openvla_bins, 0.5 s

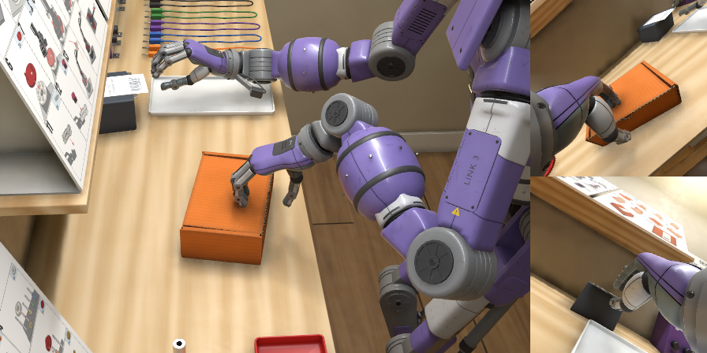R -215 -205 1586, -88 48 6, -40 -64 -66, 21, tips 15 29 124, 21 64 125, 4 65 125, -13 65 121. L 3 33 1310, -14 77 62, 98 18 0, 59, tips 15 -11 124, 21 -84 125, 4 -85 125, -13 -84 122. Base. Camera 909, 4 -78 -62

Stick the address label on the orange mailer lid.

128 128 128 128 128 128 57 128 128 128 128 128 128 128 128 128 128 128 128 130 98 104 128 127 129 156 128 128 128 128 130 128 128 130 129 128 128 128 128 128 128
